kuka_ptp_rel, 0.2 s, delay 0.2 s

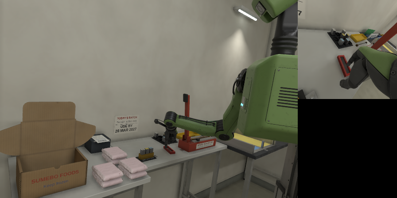R joints 2 40 96 -101 97, 405 -503 66, 6 -6 -100, -15 -99 5, 31, tips 15 15 124, 15 78 126, 6 44 74, -10 40 66. Torso joints 778. Base. Camera 289 670 491, 22 -97 -13, -97 -24 11

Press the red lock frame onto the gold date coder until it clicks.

PTP_REL {A1 5.00, A2 -0.22, A3 -7.68, A4 -1.79, A5 3.21}
